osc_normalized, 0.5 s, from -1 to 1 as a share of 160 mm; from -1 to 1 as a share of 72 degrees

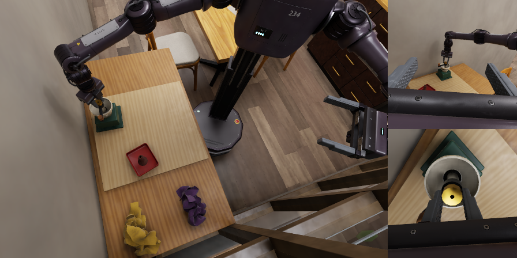R 440 -656 1013, 0 1 -100, -98 21 0, 30. L 529 120 1463, -12 -99 -7, -99 12 7, 110. Base. Camera 818 -191 1852, -41 0 -91, -24 97 11

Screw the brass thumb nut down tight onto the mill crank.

[-0.002, 0.000, -0.002, -0.001, 0.000, -0.819, 0.98, 0.001, 0.000, 0.000, 0.000, 0.000, 0.000, -1.00, 0.000, 0.000, 0.000]
